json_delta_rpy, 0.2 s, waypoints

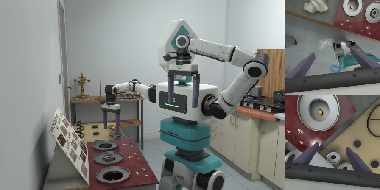R 266 -433 134, 0 0 -100, 23 -97 0, 100. L 286 200 415, 0 1 -100, 0 -100 -1, 128. Base. Camera 1086 923 638, -61 -77 -18, -78 62 -1

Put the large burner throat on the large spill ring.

{"right": {"position": {"x": -32.4, "y": -34.8, "z": -8.8}, "rotation": {"roll": 0.0, "pitch": -0.1, "yaw": -0.5}}}
